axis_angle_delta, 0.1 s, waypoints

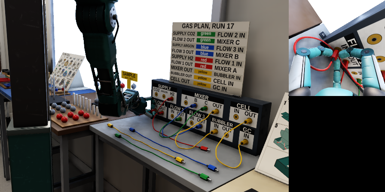R 456 482 48, 86 35 -36, 49 -76 43, 21, tips 0 -22 137, 13 7 134, -18 10 137. Base. Camera -50 -882 456, 31 93 -22, 95 -31 3

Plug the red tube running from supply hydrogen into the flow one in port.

position: -0.1 -0.1 -0.3; rotation: -0.14 -0.99 0.09 16.4; gripper: 2.3; thumb: 0.0 0.0 0.0; index: 0.3 0.2 0.2; middle: 0.0 0.0 -0.1
base: 0.0 0.0 0.1
